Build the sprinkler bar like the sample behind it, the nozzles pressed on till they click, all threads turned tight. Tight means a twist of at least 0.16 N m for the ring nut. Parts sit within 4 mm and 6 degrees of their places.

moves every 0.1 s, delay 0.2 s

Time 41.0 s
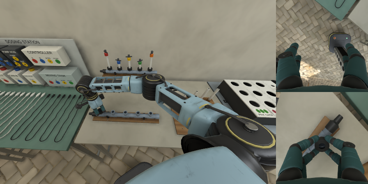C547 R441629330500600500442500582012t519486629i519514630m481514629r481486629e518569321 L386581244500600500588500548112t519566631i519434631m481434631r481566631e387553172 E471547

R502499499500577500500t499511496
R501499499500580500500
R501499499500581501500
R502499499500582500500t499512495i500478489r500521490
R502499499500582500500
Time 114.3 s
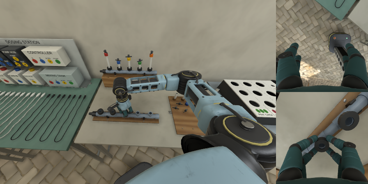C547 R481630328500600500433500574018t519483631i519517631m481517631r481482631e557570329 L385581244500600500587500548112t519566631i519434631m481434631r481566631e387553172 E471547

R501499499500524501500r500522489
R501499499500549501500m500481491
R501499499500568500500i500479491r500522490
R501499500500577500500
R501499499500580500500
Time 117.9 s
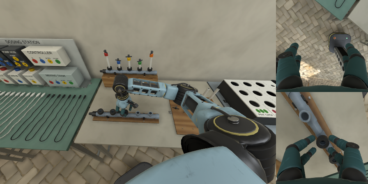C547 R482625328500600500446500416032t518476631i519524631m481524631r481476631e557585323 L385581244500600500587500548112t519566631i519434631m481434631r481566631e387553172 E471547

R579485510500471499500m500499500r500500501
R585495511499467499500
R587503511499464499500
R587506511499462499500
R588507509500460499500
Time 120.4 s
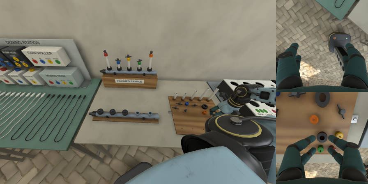C547 R621630320500600500600500496030t518477631i519523631m481523631r481476631e615532257 L385581244500600500587500548112t519566631i519434631m481434631r481566631e386553173 E471547

hold
hold
hold
R499500500
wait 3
R499506499
R499513499
R500522499
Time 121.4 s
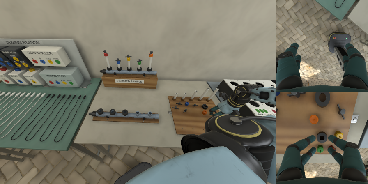C547 R621630320500600500600500497030t518477631i519523631m481523631r481476631e615532257 L385581244500600500588500548112t519566631i519434631m481434631r481566631e386553173 E471547

R500528499
R500527499
R500521499
R500513499500500500500
hold
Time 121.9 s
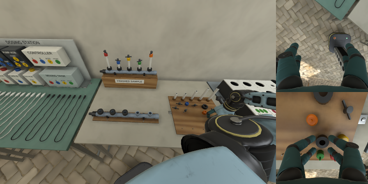C547 R621639320500600500600500497030t518477631i519523631m481523631r481476631e616534261 L385581244500600500587500548112t519566631i519434631m481434631r481566631e386553173 E471547

hold
Rt500506500i500494500m500494500r500505500
Rt500512500i500488500m500488500r500511500
Rr500511500
Rt500499500i500495500m500499500r500504500
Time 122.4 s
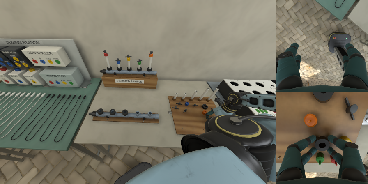C547 R621642319500600500600500497024t518480631i519520631m481520631r481479631e616535263 L385581244500600500587500548112t519566631i519434631m481434631r481566631e386553173 E471547

Rt500503499i500496499m500495498r500502499
Rt500508497i500490496m500488495r500508497
Rt500512495i500485493m500483493r500515494
Ri500484493m500483493r500516494
Rr500515494
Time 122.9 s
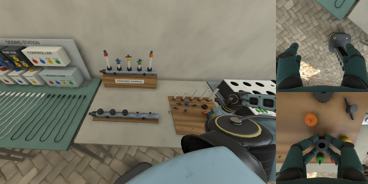C547 R621642319500600500600500497013t519485631i519514631m481515631r481484631e616535263 L385581244500600500587500548112t519566631i519434631m481434631r481566631e386553173 E471547

hold
Ri500489495
hold
Rt499504499i500492497m500487495r500512495
Rt499503500i500494498m500489496r500510496
Rt499503499
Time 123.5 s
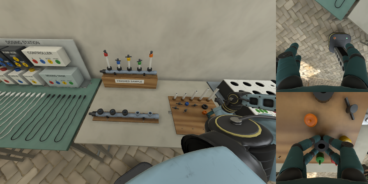C547 R621642319500600500600500497005t520489629i519510629m481514631r481484631e616535263 L385581244500600500588500548112t519566631i519434631m481434631r481566631e386553173 E471547

R500498500
R500492500i500494497
R497485500500499500500e499497491
R479477501500492500500e497492488
R457473502500483500500e496489490
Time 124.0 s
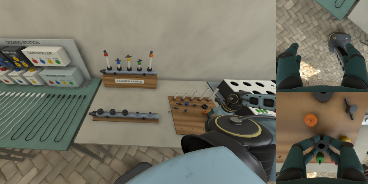C547 R621641319500600500600500497006t520488630i519511630m481515631r481483631e616535263 L385581244500600500587500548112t519566631i519434631m481434631r481566631e386553173 E471547

R437474503500473500500e496489497
R424478504500465500500t499505498i500491497m500487495r500513495e498493505
R417481505500460500500t499506498i500490496m500485494r500515494e500498513
R415483505500456501500t499507497i500489495m500484493e501504522
R414484504500452501500e502510529
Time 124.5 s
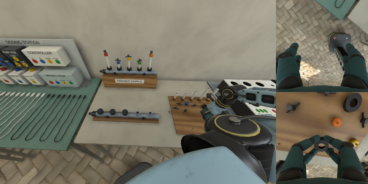C547 R605632321501600500598499521006t520489629i519511629m481514631r481483631e615531260 L385581244500600500587500548112t519566631i519434631m481434631r481566631e386553173 E471547

R414485504500450501500e502517538
R413485504500448501500
R413485505500448501500
R414484505500448501500
R414484505500448501500
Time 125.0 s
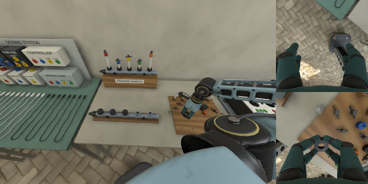C547 R574626323501600500571499571005t520489629i519510629m481514631r481483631e615535272 L385581244500600500587500548112t519566631i519434631m481434631r481566631e386553173 E471547

R414484504500449501500
R414484504500451501500
R414484504500453501500
R414484504500456501500e432548567
R419486503500461501500
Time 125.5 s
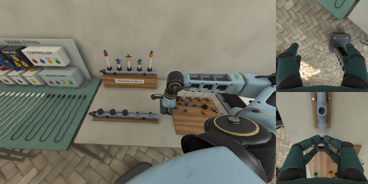C547 R537620325501600500500500600005t520490629i519510629m481514631r481483631e608553300 L385581244500600500588500548112t519566631i519434631m481434631r481566631e386553173 E471547

R427489502501468501500
R443496501501476501500
R460501500501484501500
R477503500
R490502500500496501500
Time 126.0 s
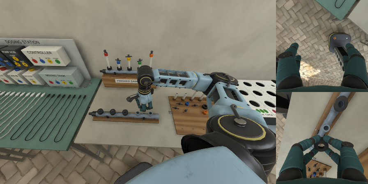C547 R509615327501600500454501589005t520490629i519510629m481514631r481483631e582568322 L385581244500600500588500548112t519566631i519434631m481434631r481566631e387553172 E471547

R497501499
hold
hold
hold
hold
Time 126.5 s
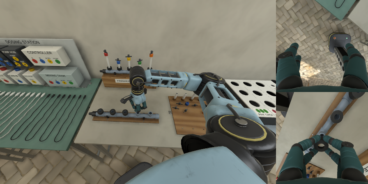C547 R500615327500600500445500583005t520490629i519510629m481514631r481483631e576570324 L385581244500600500587500548112t519566631i519434631m481434631r481566631e387553172 E471547

hold
R502500500
hold
hold
hold
R501505499501498499500
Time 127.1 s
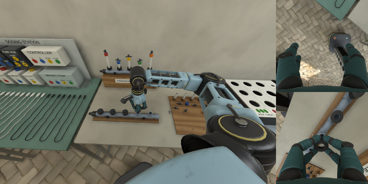C547 R501616327500600500445500583005t520490629i519510629m481514631r481483631e577570324 L385581244500600500588500548112t519566631i519434631m481434631r481566631e387553172 E471547

R501511499501496498500
R500519499501494497500
R499524500502492497500
R499524500502492497500
R500520500502494498500
R500515499501496499500
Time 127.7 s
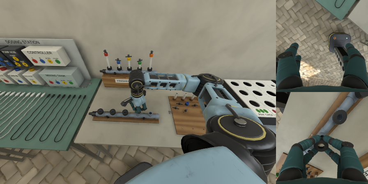C547 R501620327502600501441501581005t520490629i519510629m481514631r481483631e575571324 L385581244500600500587500548112t519566631i519434631m481434631r481566631e387553173 E471547

R501511499
R501509499
R501508500
hold
hold
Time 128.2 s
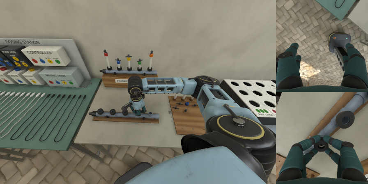C547 R500627327504600503436501577004t520490629i519510629m481514631r481482631e574574324 L385581244500600500588500548112t519566631i519434631m481434631r481566631e387553172 E471547

hold
hold
R502500500500525500500t498510496i500484492m500479490r500522490
R502500500500550500500i500483491m500478489r500523489
R502501501500570501500t498511495i500482491r500523489
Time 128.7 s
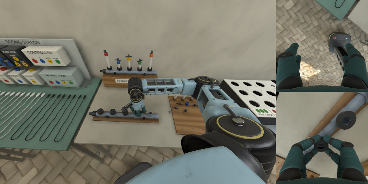C547 R500628327504600503436501577005t520489629i519510629m481514630r481483631e574574324 L385581244500600500587500548112t519566631i519434631m481434631r481566631e387553173 E471547

R503501501500577501500
R503500500500580501500
R503500500500581501500
R503500499501582501500
R503500499501582501500
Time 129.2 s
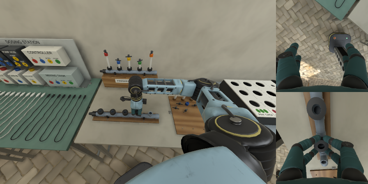C547 R501629328504600498525501597004t520490629i519510629m481513630r481484631e575576323 L385581244500600500588500548112t519566631i519434631m481434631r481566631e387553172 E471547

R503500498501582500500
R502500498501582500500
R502500498501582500500
R502500498501582500500
R501500497501582500500
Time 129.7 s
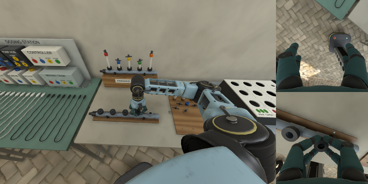C547 R501629327501600497598500520004t520490629i519510629m481513630r481484630e577579321 L385581244500600500587500548112t519566631i519434631m481434631r481566631e387553172 E471547

R501500498501582499500
R500500498501582499500
R500500498501582499500
R499500498501582499500
R499500499500582499500
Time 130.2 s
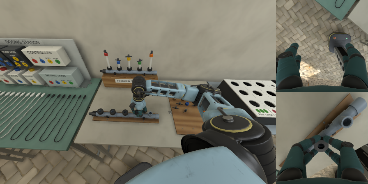C547 R501629327499600499561500420004t520490629i519510629m481513630r481484630e578582319 L385581244500600500587500548112t519566631i519434631m481434631r481566631e387553172 E471547

R499500499500582499500
R499500500499578499500t499510495i500483491r500522490
R499500500499557499500t499505498i500490495m500486494r500516494
R500500500499533499500t499494501i500503500m500499499r500503499
Rt499487502i500512502m500509501r500493501
